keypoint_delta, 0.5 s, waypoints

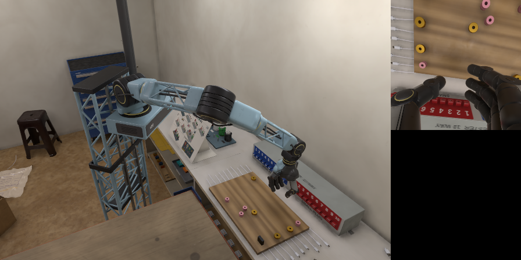R 411 991 1000, -1 100 2, -53 -2 85, 40, tips 0 -33 176, 30 31 178, 0 30 178, -30 31 178. Base. Camera 1156, -1 53 85, 100 2 0

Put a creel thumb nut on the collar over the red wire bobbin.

R521548389512499501489500495t500500500i500500500m500500500r500500500 B500500500
